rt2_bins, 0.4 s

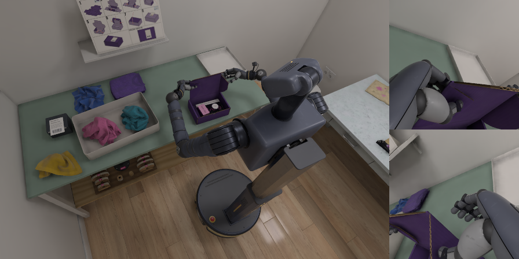R 600 -146 996, 0 94 -34, 100 -3 -9, 61, tips 14 9 124, 21 85 125, 4 85 125, -13 85 122, -28 88 109. L 615 74 996, -5 -94 -34, -100 3 8, 3, tips 15 -39 123, 19 -56 125, 4 -57 124, -12 -57 121, -27 -57 109. Base. Camera -228 527 2001, 46 -27 -85, -41 -91 6

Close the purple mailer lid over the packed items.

0 127 150 128 128 128 128 144 129 141 127 128 121 128 128 125 128 128 125 128 128 124 128 128 128 128 128 128 128 254 128 128 128 128 127 128 128 128 128 128 128 128 128 128 128 128 128 128
